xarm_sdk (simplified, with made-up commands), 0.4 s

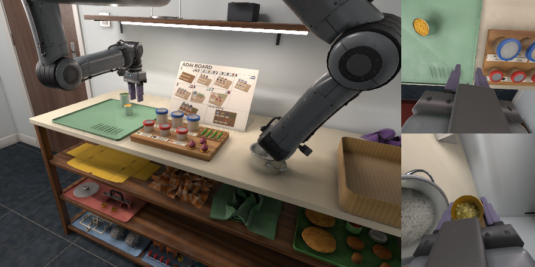R 411 -385 921, 95 0 -32, 32 -17 93, 59. L 410 270 941, 0 0 -100, -13 -99 0, 36. Base. Camera -441 -446 1289, 82 38 -43, 43 -90 3
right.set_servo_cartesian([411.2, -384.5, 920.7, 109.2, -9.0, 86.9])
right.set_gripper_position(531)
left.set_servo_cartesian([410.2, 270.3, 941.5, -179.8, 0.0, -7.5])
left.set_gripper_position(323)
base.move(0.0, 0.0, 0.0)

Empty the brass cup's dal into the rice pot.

right.set_servo_cartesian([417.3, -384.7, 935.8, 101.7, 14.0, 92.8])
right.set_gripper_position(442)
left.set_servo_cartesian([410.3, 270.1, 941.4, -179.9, 0.0, -7.5])
base.move(0.0, -0.1, 0.0)
